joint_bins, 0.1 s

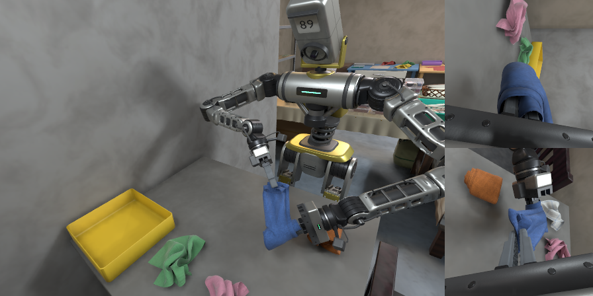R joints 72 36 -86 116 58 -48 -39, 426 32 192, 32 63 -71, 70 35 62, 6. L joints 47 52 -80 97 74 -1 65, 522 115 109, 63 -69 -35, 9 -39 92, 4. Torso joints 447. Base. Camera 943 330 637, -63 -63 -45, -68 73 -8

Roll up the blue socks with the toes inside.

127 127 128 127 125 129 129 11 136 129 117 128 144 132 144 9 129 128 128 128
